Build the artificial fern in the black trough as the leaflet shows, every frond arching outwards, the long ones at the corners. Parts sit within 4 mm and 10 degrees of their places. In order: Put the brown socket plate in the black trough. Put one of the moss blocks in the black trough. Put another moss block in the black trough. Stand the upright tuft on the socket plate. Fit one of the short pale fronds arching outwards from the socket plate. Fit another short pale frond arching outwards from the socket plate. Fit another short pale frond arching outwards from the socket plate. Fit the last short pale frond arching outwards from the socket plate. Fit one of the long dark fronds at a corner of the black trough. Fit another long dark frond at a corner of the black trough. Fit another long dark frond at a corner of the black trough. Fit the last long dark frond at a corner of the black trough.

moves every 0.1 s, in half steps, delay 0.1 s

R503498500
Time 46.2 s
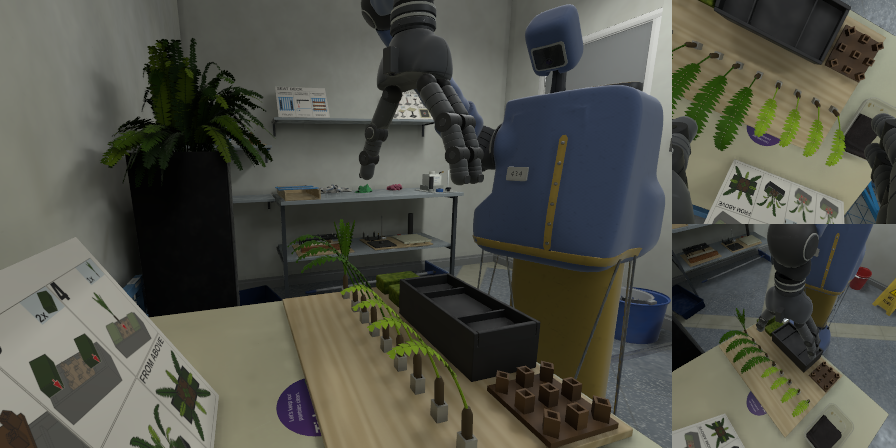C510 R528503373500600500561500421152t500408677i515590678m485590678e535402484

R503492500
R503478500e501486494
R504462499e501470494
R504448499e501460494
R504450499e501462494
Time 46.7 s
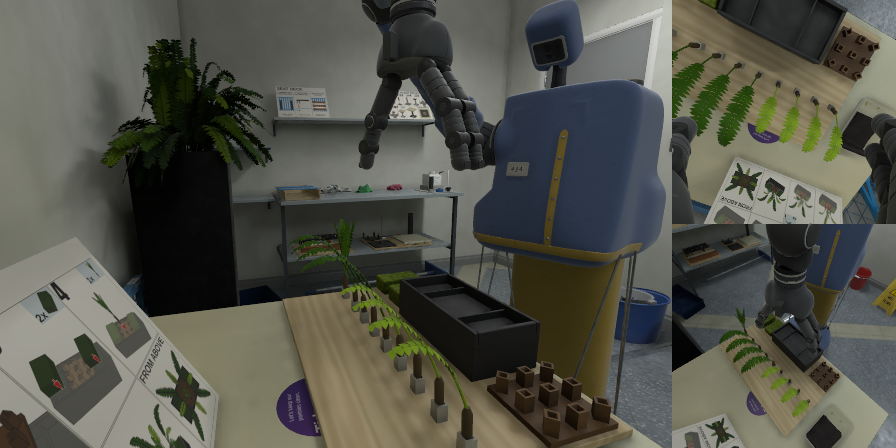C510 R528497373500600500561500421152t500408677i515590678m485590678e536398484

R503454500e501462494
R503458500e498464494
R503464500e495466494
R503476500e492476493
hold
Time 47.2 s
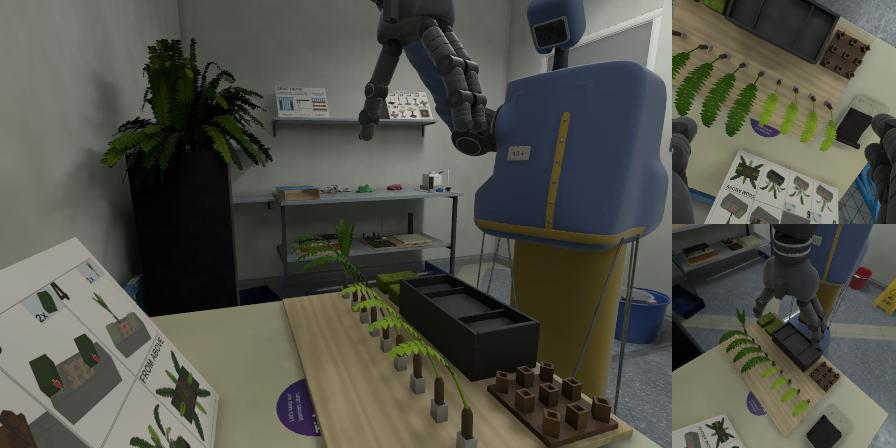C510 R528486373500600500561500421152t500408677i515590678m485590678e536387484

hold
hold
hold
hold
R504498499 B500503497
B500512491
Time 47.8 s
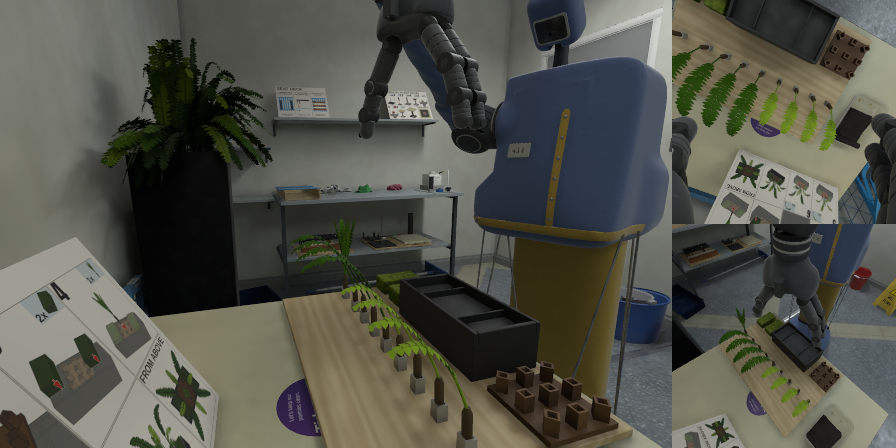C510 R528486373500600500561500421152t500408677i515590678m485590678e535385484

B501525481
B502537472
B503547464
B504555458
B504561454
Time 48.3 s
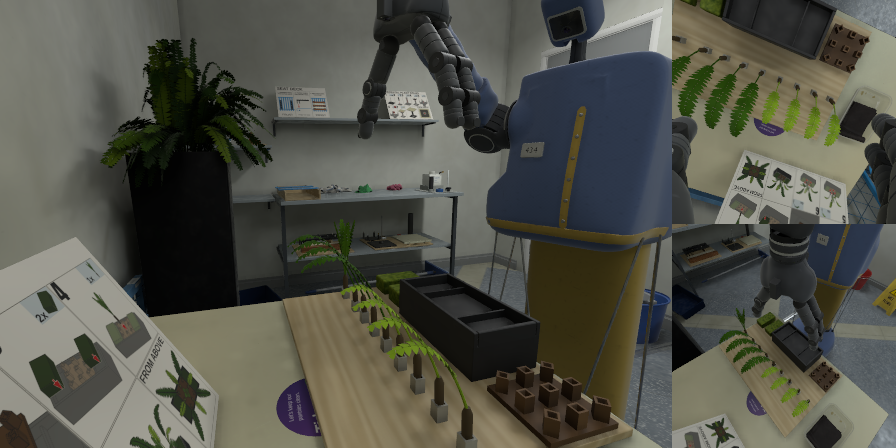C510 R526486372500600500555500416152t500408677i515590678m485590678e542385481

B504564451
B505565450
B505564451
B504560455
B503553460
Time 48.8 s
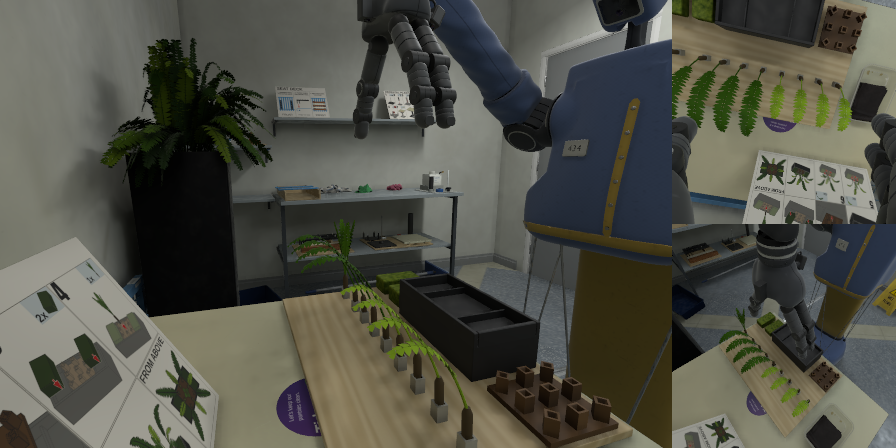C510 R521486372500600500539500408152t500408677i515590678m485590678e556385477

B502544467
B501533475
B501521485
B500508494
hold
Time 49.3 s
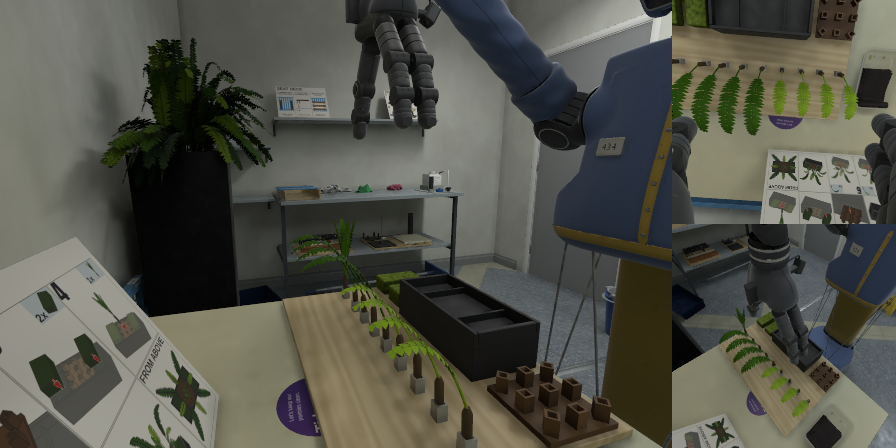C510 R518486371500600500529500404152t500408677i515590678m485590678e564385473

hold
hold
hold
Rt500501500i500499500m500499500
R509500496500494500500t500509500i500491500m500491500
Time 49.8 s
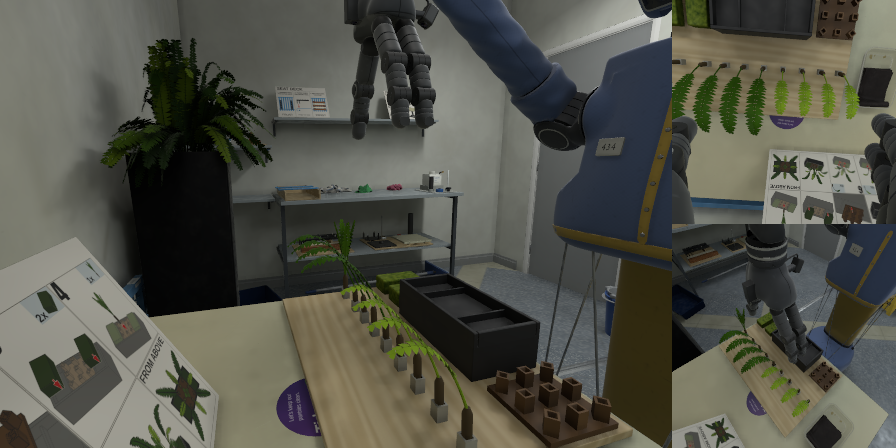C510 R518486372500600500529500404152t500408677i515590678m485590678e564385473

R518500494500488500500t500512500i500488500m500488500
R530502490500480500500t500511499i500489499m500489499
R540506483500472500500t500508499i500490499m500490499
R551510478500462500500t500506500i500489500m500489500
R563512474500454500500t500506500i500495500m500495500
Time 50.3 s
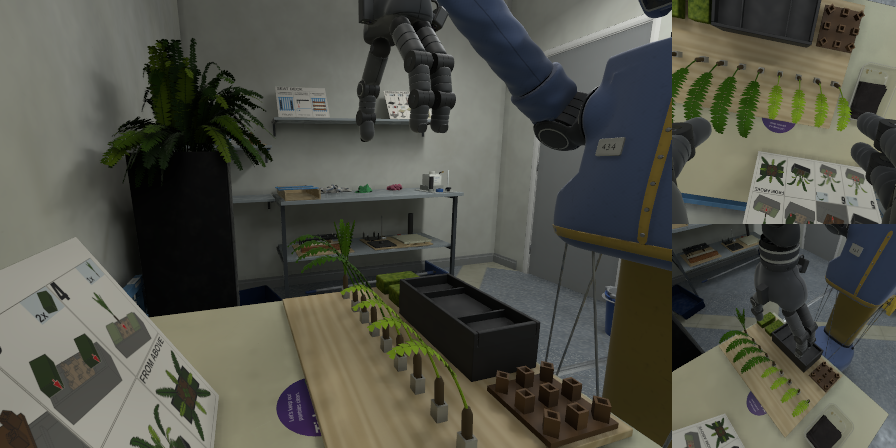C510 R523487370501600500542500409130t500423676i515575678m485575678e565384472

R571512472498446501500t500506500i500495500m500495500e516486485
R576514468498442501500t500499500i500497500m500497500e521484482
R581516468500440500500t500509502i500487501m500487501
R581520468500440500500t500503500i500499500m500499500
R579528469500440500500t500507500i500496500m500496500
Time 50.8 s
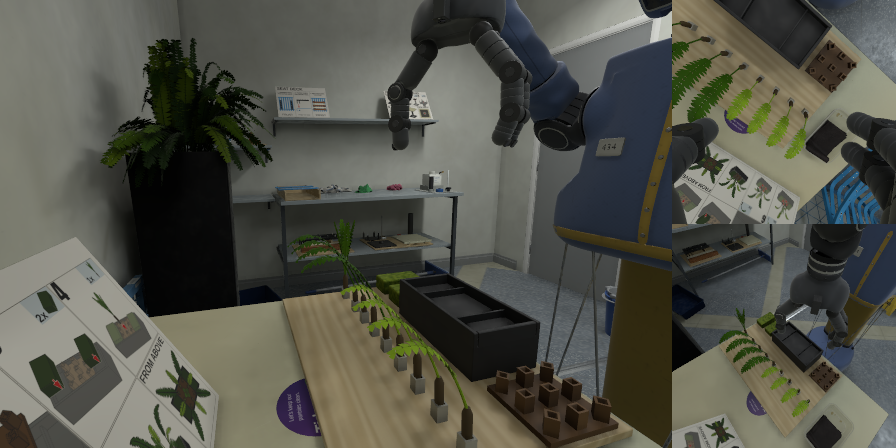C510 R541492362500600500580500441113t500429677i515565678m485565678e571380468

R576540468499440498500t500499499i500505500m500505500
R572558469499444498500i500504500m500504500e502510466
R565574474499452498500
R555586480500462500500
R543592483500470500500
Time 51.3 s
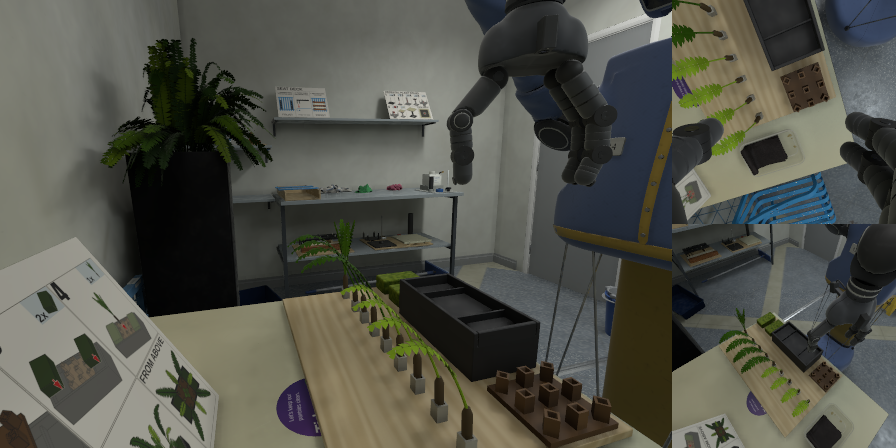C510 R560505355500600500599500489111t500432677i515566679m485566679e573381460

R535596487499474498500e477544462
R529598489497478500500e477546462
R527600490498480501500e476550461
R527598490498482501500e476554458
R527596490500482500500e479554458
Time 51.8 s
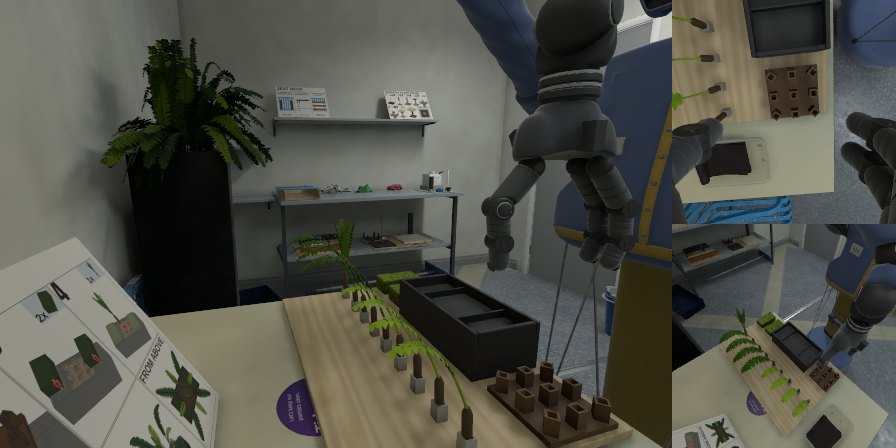C510 R568532351500600500599500513112t500432677i515566678m485566678e568392449

R524588492500484500500e483552460
R520568493498486501500e487542470
R515548496498490501500e489532478
R510528497e492520489
R506514498498498501500
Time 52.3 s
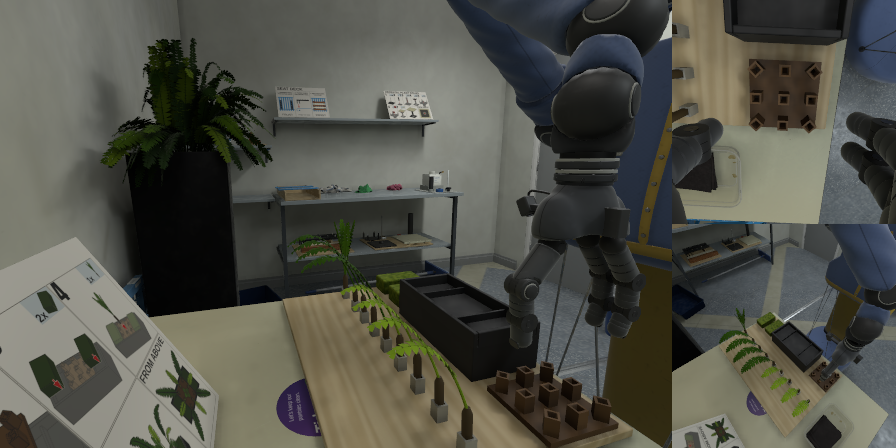C510 R574554349500600500596500527112t500432677i515566678m485566678e564404439

R503504498500498500500
hold
hold
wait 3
R504496499
hold
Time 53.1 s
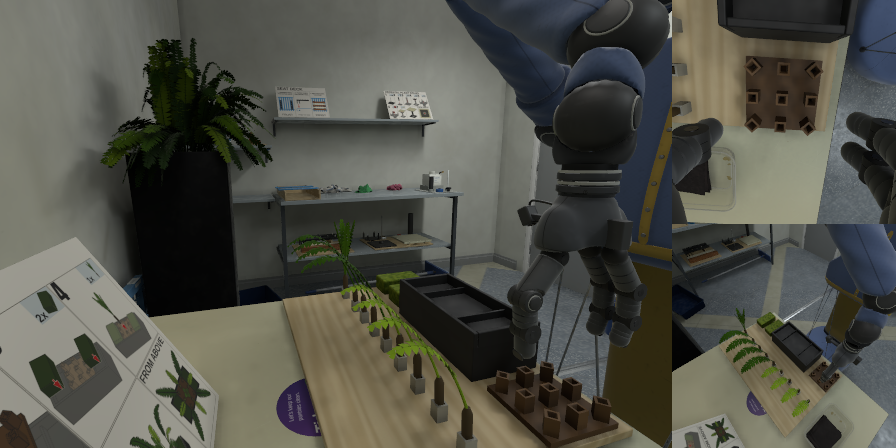C510 R574555349500600500596500528112t500432677i515566678m485566678e564404438

hold
hold
R500512503
R498530504
R496550505
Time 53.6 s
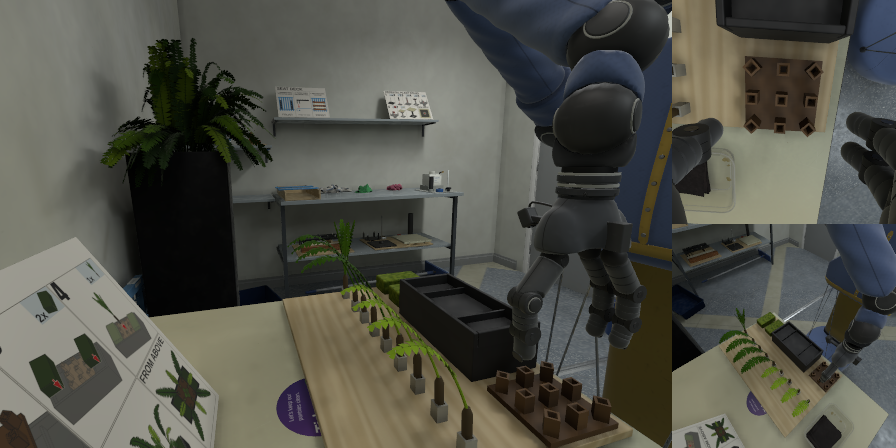C510 R574557349500600500596500528112t500432677i515566678m485566678e564405438

R494562505
R496558505e470558493
R500548503e464564502
R501538502500500500500
R501532502
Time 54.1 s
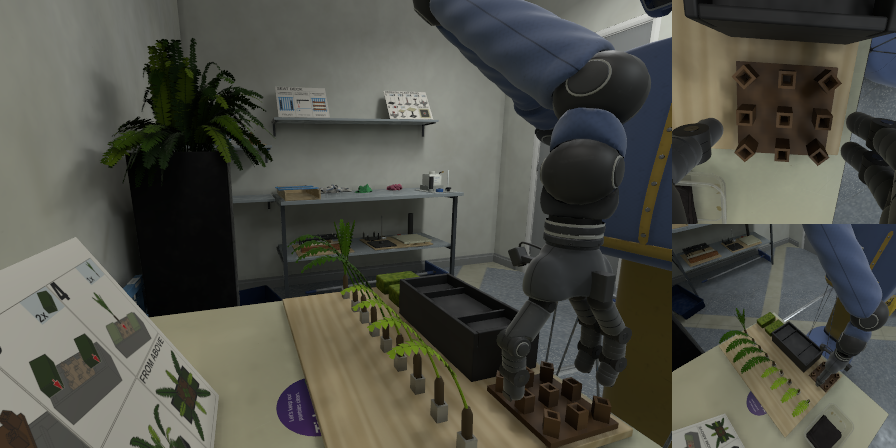C510 R573571350500600500596500528112t500432677i515566678m485566678e557417436

R503516500
R504504499
hold
Rt500506500i500497500m500497500
Rt500514500i500489500m500489500
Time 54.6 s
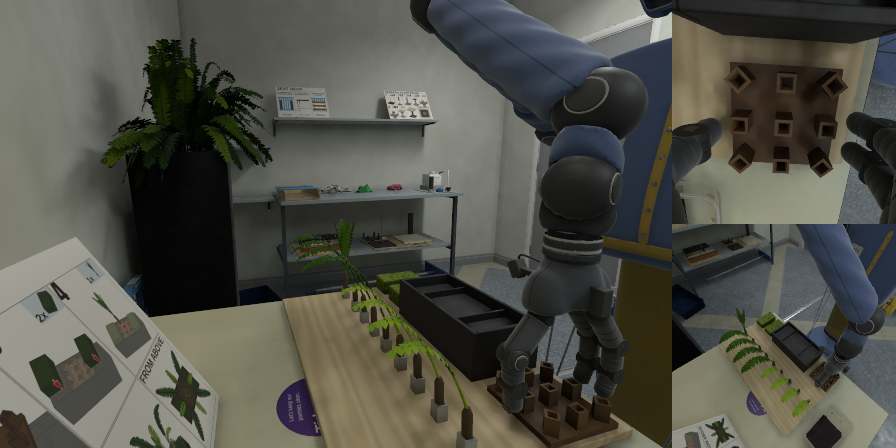C510 R573575350500600500596500528110t500433677i515566678m485566678e556421435

hold
Rt500507500i500489500m500489500
Rt500493500i500500499m500501500
Rt500496500i500498500m500501500
Rt500502500i500496500m500499500
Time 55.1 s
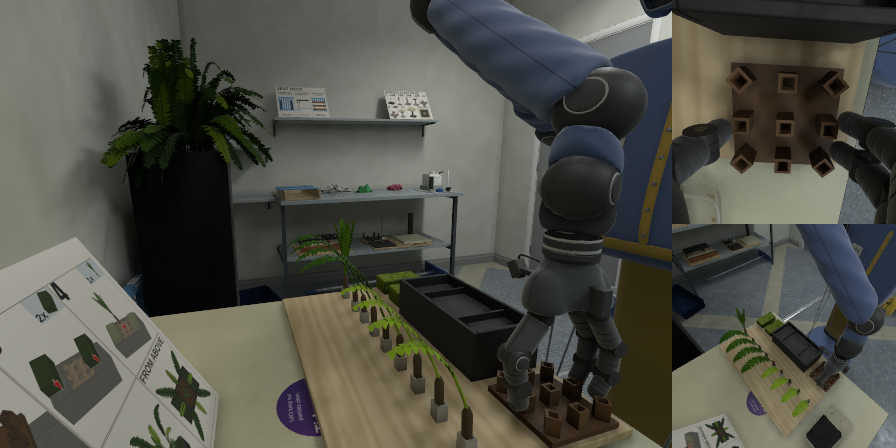C510 R573575350500600500596500528095t500440677i515558678m485556678e556421435

Rt500510500i500491500m500492500
Ri500491500m500492500
Rt500509500i500490500m500493500
Ri500489499m500495499
Rt500509499i500488499m500496499
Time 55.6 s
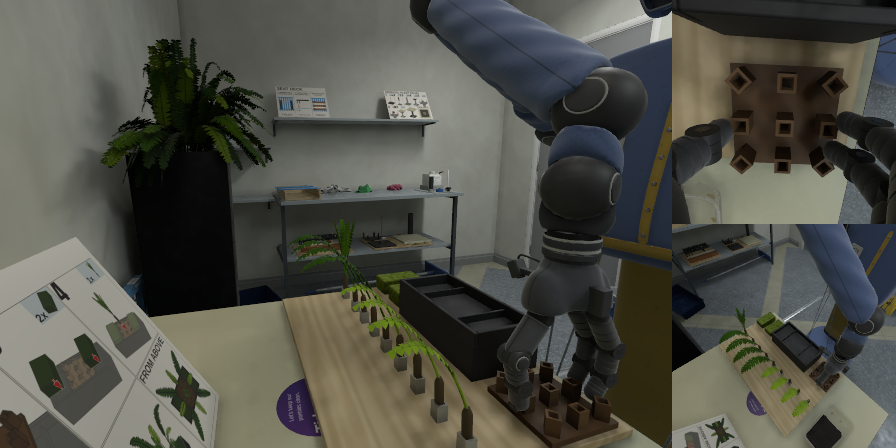C510 R573575350500600500596500528087t500442677i515556678m485548678e556421435

hold
Ri500488500
hold
R503494500
R503482500
R502464499
R502436499
R501414502e515446524
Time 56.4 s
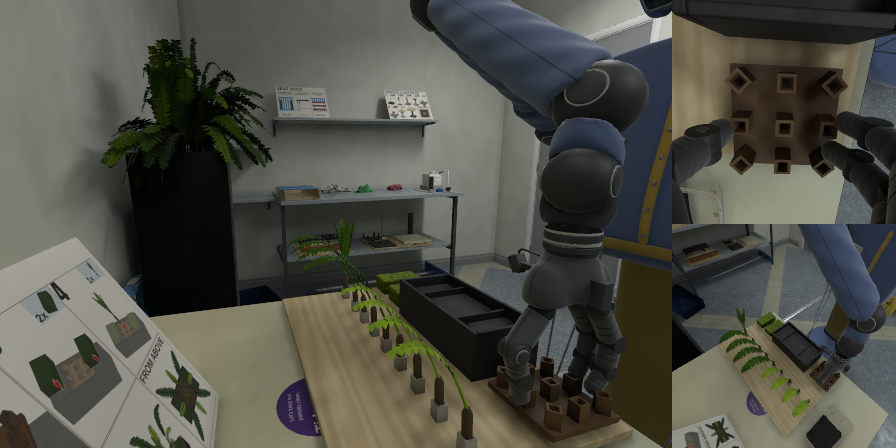C510 R573571350500600500596500528087t500443676i515556678m485547678e556419436

R500400507e516436535
R496402518498502501500e513438545
R487436550e498456561
R476472582e482474576
R471498599e472490583
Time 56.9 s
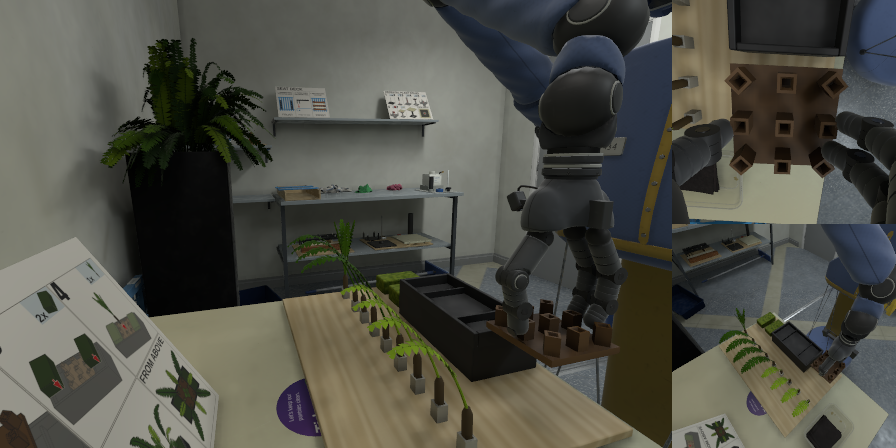C510 R571549355499600499596501527087t500443676i515556678m485547678e560403448

R469504600502500499500e472494583
R471506601e475496583
R474504599e477496584
R476504592e483498577
R478504581e486498568
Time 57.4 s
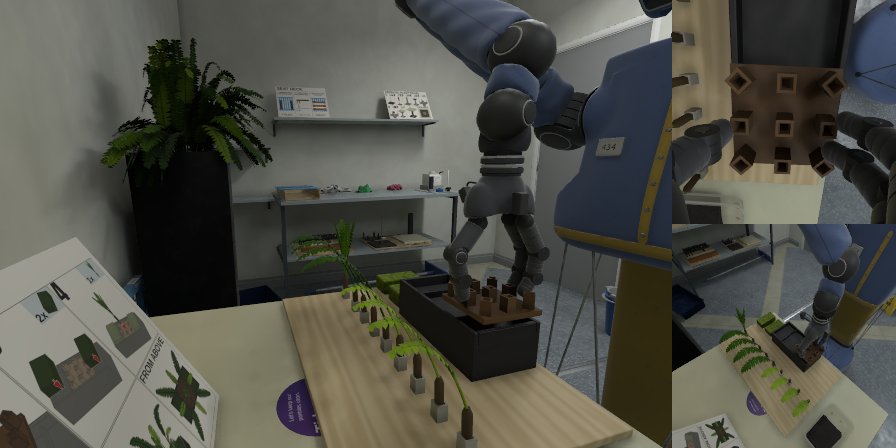C510 R563551382500600499596501527087t500443676i515556678m485547678e553400471

R482502560e490500550
R488502541e493502535
R495500524
R498498514
R499498508
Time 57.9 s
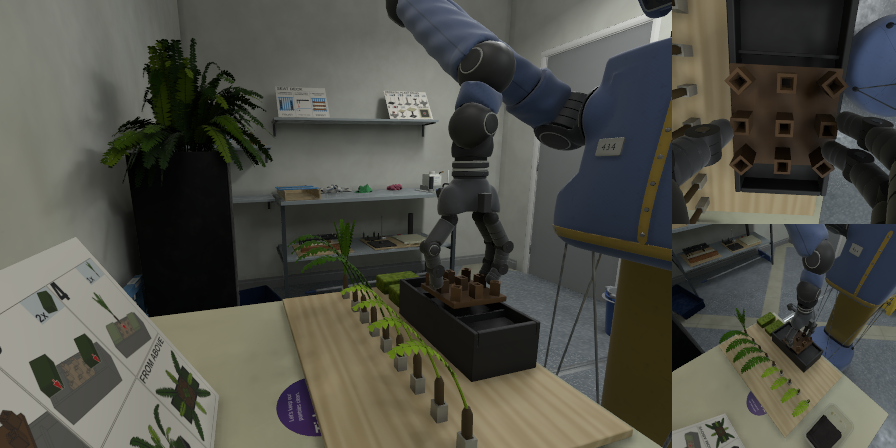C510 R559552397500600499596500527087t500443676i515556678m485547678e551400485

R500498507
hold
hold
hold
hold
hold
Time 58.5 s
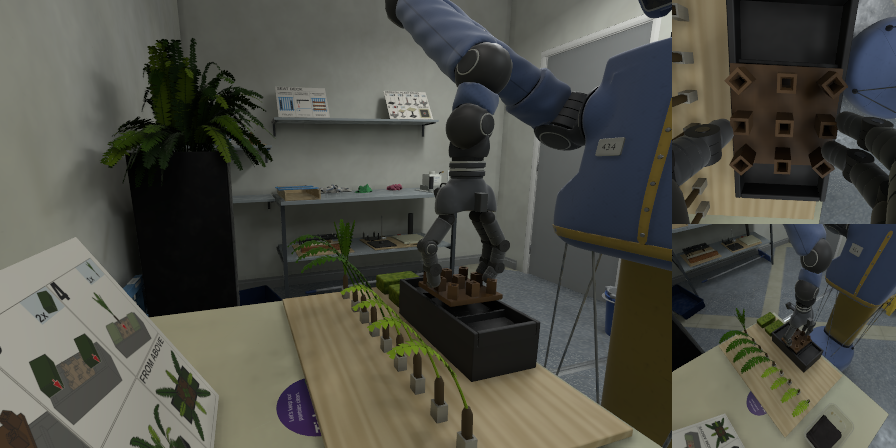C510 R559552399500600500596500527087t500443676i515556678m485547678e551400486

R503500498
R503502498503500500500
R504504499
R504504499
R504506499
R503506498
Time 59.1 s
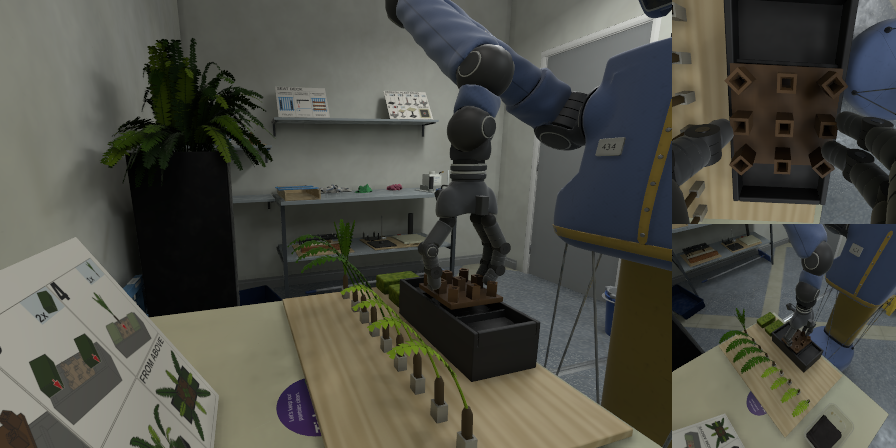C510 R559554399500600501596500527087t500443676i515556678m485547678e551401484

R503508498
R502508499
R502508499
R502506499
R504506499
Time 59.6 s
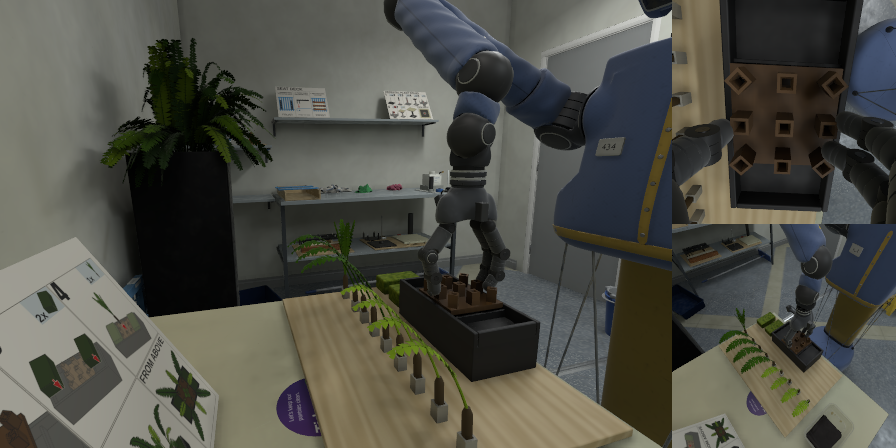C510 R559556399500600501596500527087t500443676i515556678m485547678e550402483

R503506498
R502508499
R502508499
R503506500
R502496499
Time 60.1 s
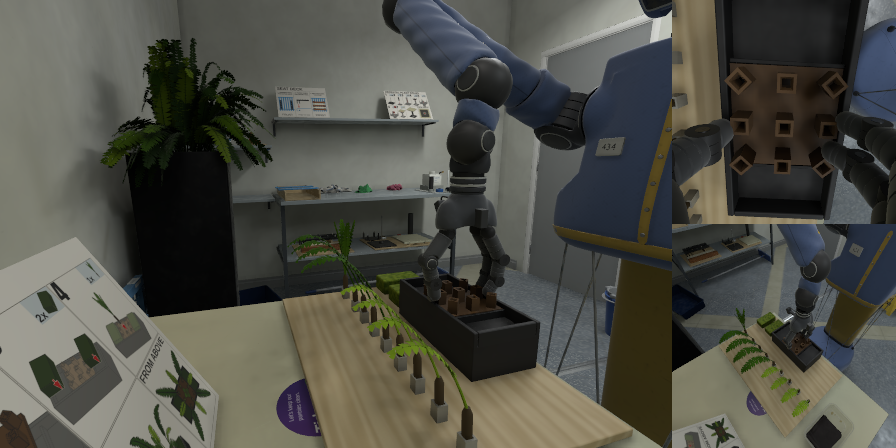C510 R559559399500600501596500527087t500443676i515556678m485547678e548404483

R503496498
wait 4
Rm500498500
R503498500t500504500i500494500m500499500
Rt500499500i500501500m500501500
Rt500498500i500502500m500502500
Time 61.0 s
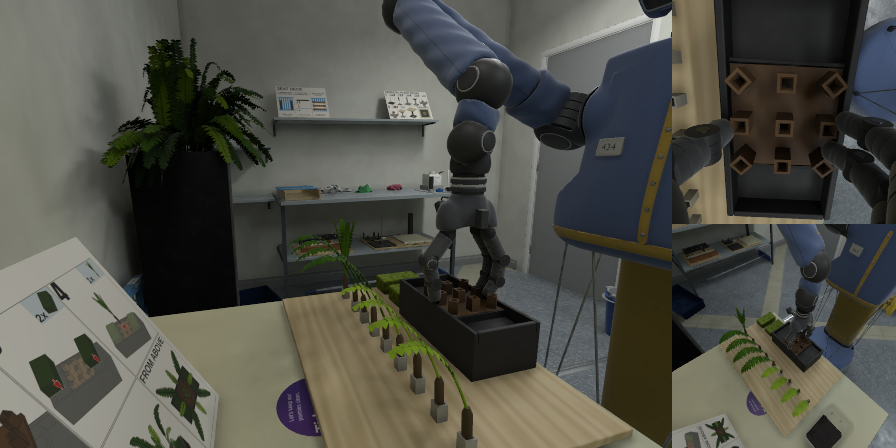C510 R559559399500600501596500527087t500442676i515556678m485547678e548405483

Rt500498500i500503500m500503500
Rt500497500i500504500m500504500
Rt500493500i500507500m500512500
Rt500496500m500512500
Ri500502500m500510500
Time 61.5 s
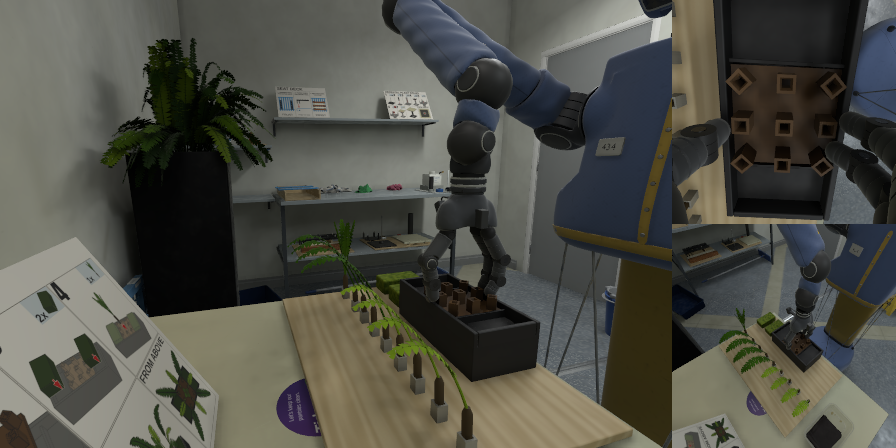C510 R559559399500600501596500527097t500437677i515561678m485553678e548405483

Ri500499500m500506500
Rm500502500
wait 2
R502496499
R502482499
R501466502t500496500i500504500m500504500
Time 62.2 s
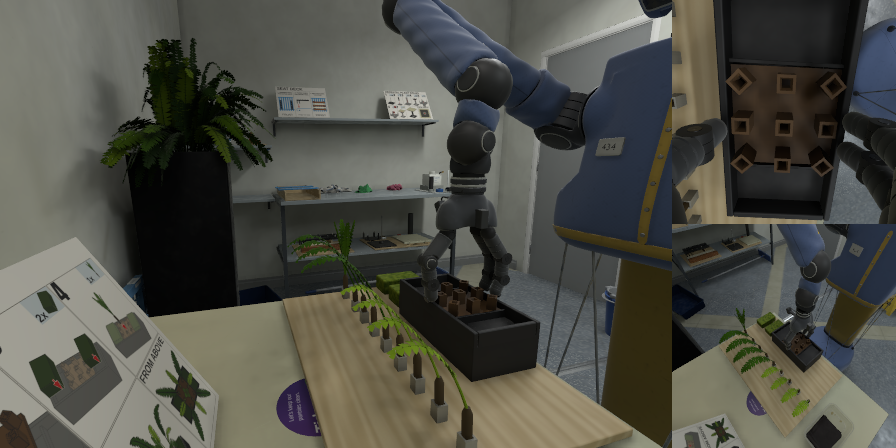C510 R559559399500600501596500527104t500436676i515563678m485563678e548405483

R495450524t500491500i500508500m500509500
R488448548i500508500m500508500
R482472576e507480580
R475498593e500496587
R473512597e496508592
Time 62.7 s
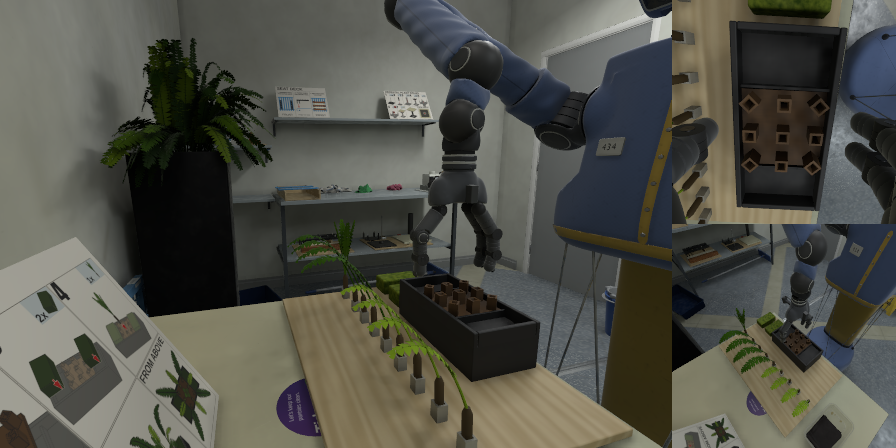C510 R556549409499600501596500527121t500428677i515571678m485571678e552398496

R473514597e497512594
R474512596e501512592
R476510592e502514590
R482510576502500499500e494530586
R486508555e487544577
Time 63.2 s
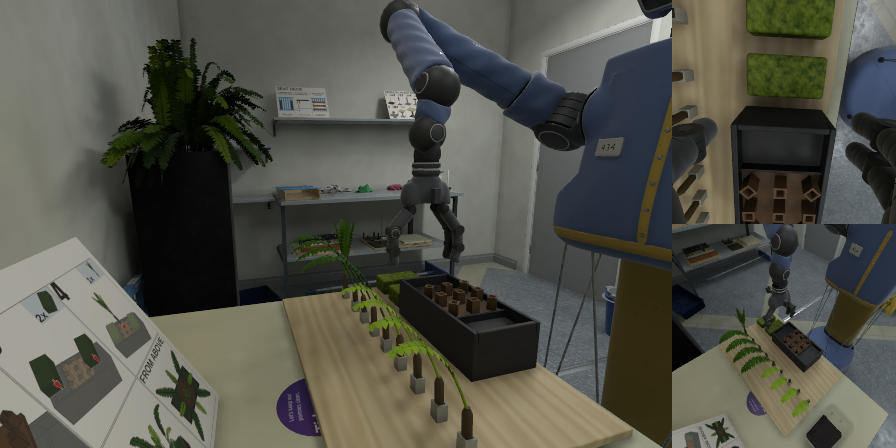C510 R549553435500600500596500527121t500427677i515571678m485571678e552400521

R491504532e486542555
R496500515e491530532
Re494516515
hold
hold
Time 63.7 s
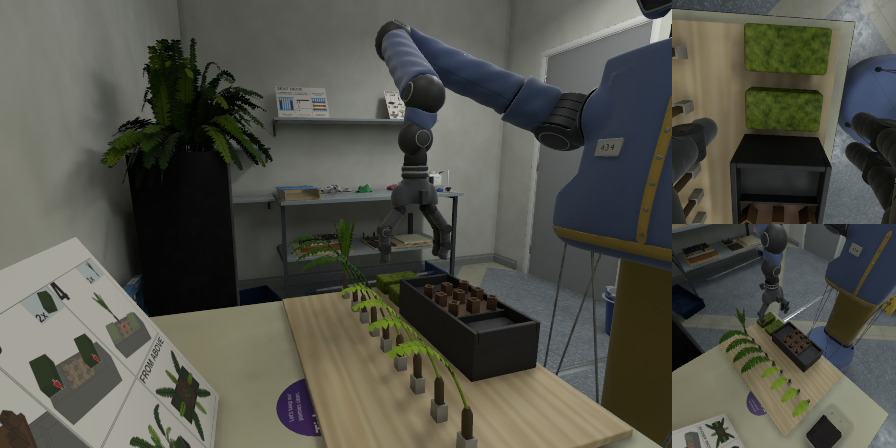C510 R546554443501600500596499527121t500427677i515571678m485571678e550408534

R503498500
R503500500
R503514498e484532509
R505530496e470564517
R503550498e461592521
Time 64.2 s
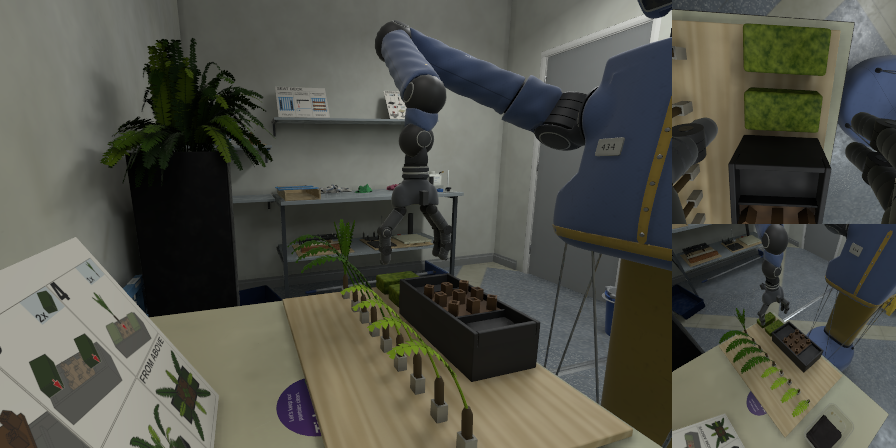C510 R547556443500600501596499527121t500427677i515571678m485571678e549410534

R504562499e464590512
R506560498
R505546496
R506536498
R504530499
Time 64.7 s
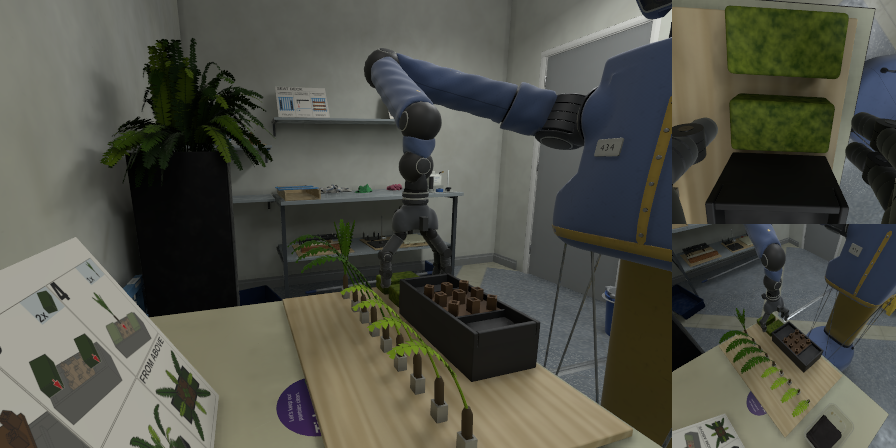C510 R547570443501600501596499527122t500427677i515571678m485571678e541428534

R502516499
R502504499
hold
Rt500512500i500492500m500492500
Rt500516500i500489500m500488500
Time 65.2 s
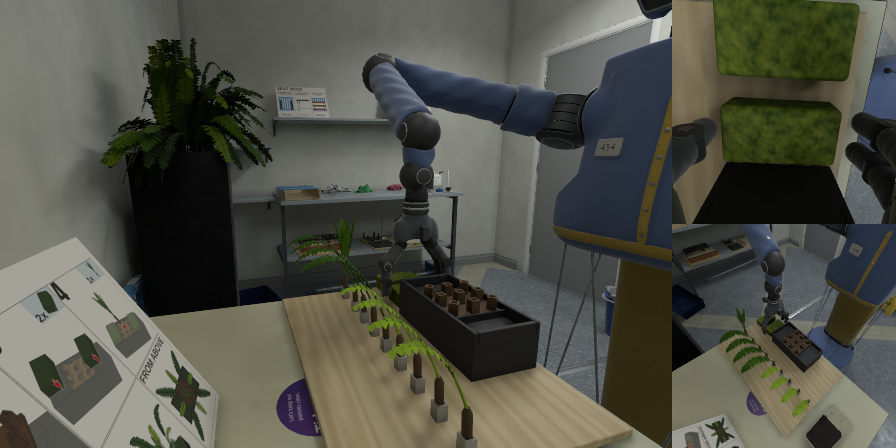C510 R547575443500600501596499527121t500428677i515571678m485571678e540432534

Rt500512500i500489500m500488500
Rt500502500i500490500m500499500
Rt500497500i500498500m500497500
Rt500503501i500496501m500494501
Rt500509501i500494501m500491501
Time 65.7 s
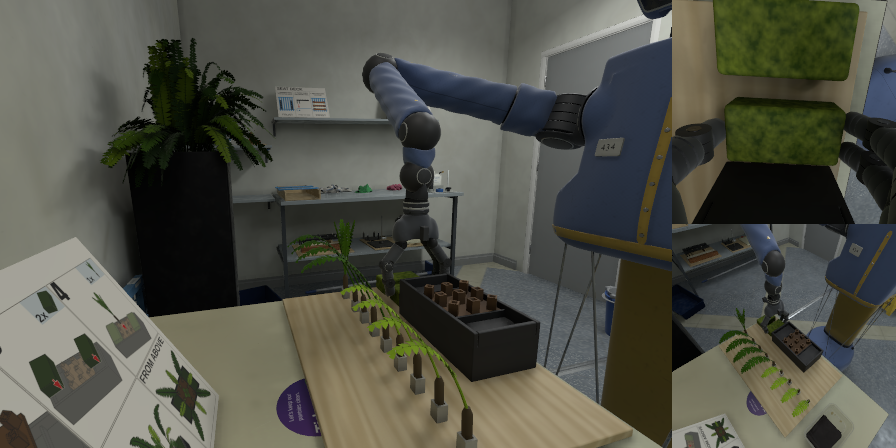C510 R547574443500600501596500527104t500436677i515562678m485563678e540431534

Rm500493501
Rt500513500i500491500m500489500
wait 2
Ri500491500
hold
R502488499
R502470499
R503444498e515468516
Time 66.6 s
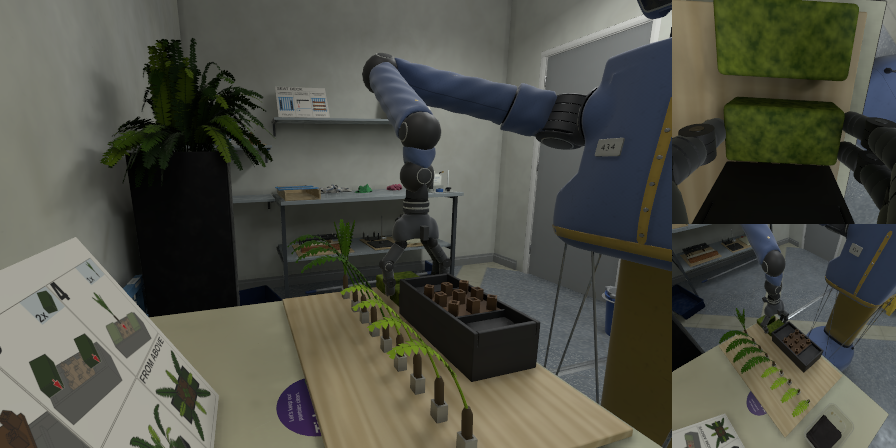C510 R547573443500600500596500527101t500437677i515560678m485560678e540430535

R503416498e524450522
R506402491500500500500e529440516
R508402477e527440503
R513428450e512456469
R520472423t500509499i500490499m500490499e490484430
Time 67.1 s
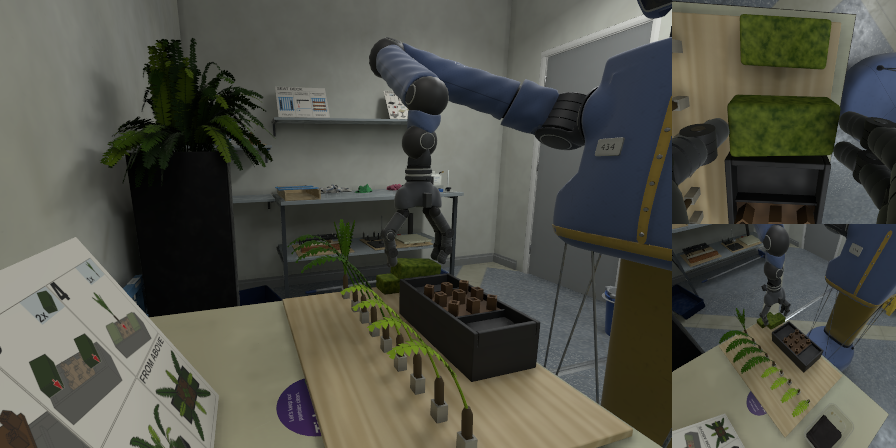C510 R548553441500600500596500527090t500443677i515556678m485555678e546417537

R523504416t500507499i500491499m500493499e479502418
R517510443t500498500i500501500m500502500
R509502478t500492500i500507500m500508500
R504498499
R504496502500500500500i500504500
